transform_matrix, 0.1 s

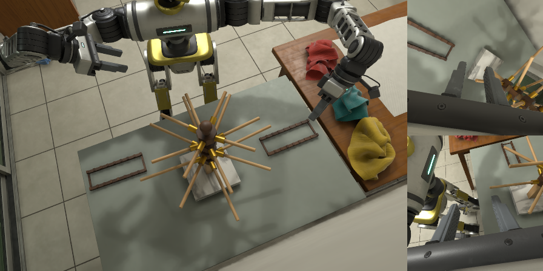R 276 -157 417, -18 74 -64, 97 26 2, 52. L 463 387 295, 33 -39 -86, 52 -68 51, 30. Base. Camera 810 37 1005, -42 2 -91, 12 99 -4
right matrix: -0.183 0.967 -0.180 0.276 0.619 0.255 0.743 -0.157 0.764 0.025 -0.645 0.417; gripper: 0.052
left matrix: 0.787 0.524 0.325 0.463 0.617 -0.683 -0.391 0.387 0.018 0.508 -0.861 0.295; gripper: 0.030
base: 0.000 0.000 0.000

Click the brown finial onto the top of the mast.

done
